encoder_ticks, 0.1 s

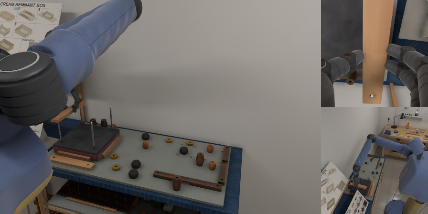R joints 105 2 -113 95 -68 13 93, 701 163 217, 0 -2 -100, 1 100 -2, 36, tips 0 -29 176, 15 29 178, -15 29 178. Torso joints 843. Base. Camera -352 -666 801, 87 27 -41, 30 -95 1
3246,2073,762,3131,1277,2200,3102,36,0,-29,176,15,29,178,-15,29,178,843,0,0,2048

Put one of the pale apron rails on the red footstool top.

3224,2078,753,3130,1297,2176,3101,21,0,-8,168,15,11,173,-15,11,173,844,0,0,2048
